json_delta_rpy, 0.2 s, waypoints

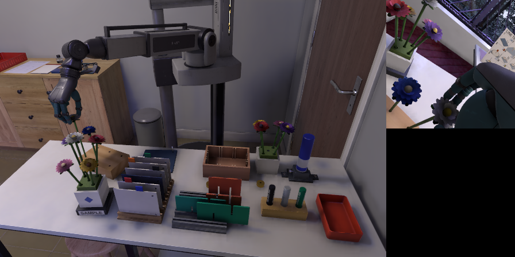R 508 -568 220, 0 0 -100, 86 -52 0, 38, tips 15 19 122, 23 72 123, 6 71 122, -8 30 74, -17 31 65. Base. Camera 1370 -302 653, -83 16 -53, 21 98 -4

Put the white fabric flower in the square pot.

{"arm": {"position": {"x": -0.1, "y": -0.3, "z": 20.9}, "grip": 0.23, "thumb": {"thumb_x": 1.0, "thumb_y": 18.0, "thumb_z": -4.0}, "index": {"index_x": -0.8, "index_y": -8.6, "index_z": -1.0}, "middle": {"middle_x": 0.3, "middle_y": -10.4, "middle_z": -2.8}, "ring": {"ring_x": 0.0, "ring_y": -1.0, "ring_z": -4.0}, "little": {"little_x": 1.0, "little_y": -1.0, "little_z": -4.0}}, "base": {"forward": 0.2, "left": 0.0, "turn_left": 0.0}}
